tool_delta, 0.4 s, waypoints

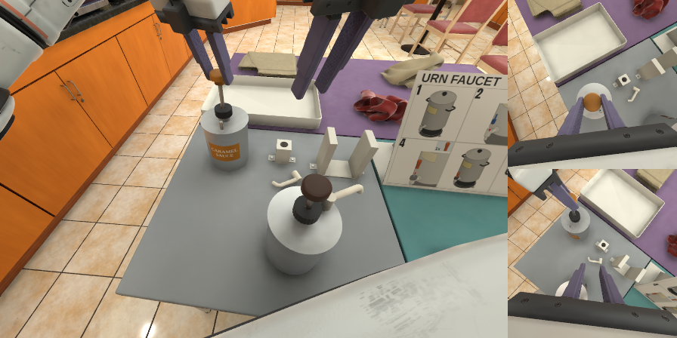R 91 155 303, -12 95 28, 91 0 41, 34. L -79 205 449, 16 94 30, 88 0 -48, 40. Base. Head -17 50. Camera 475, 0 77 64, 100 0 0

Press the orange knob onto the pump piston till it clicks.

R500500500 L498499505500500500489 B500500500 E501500
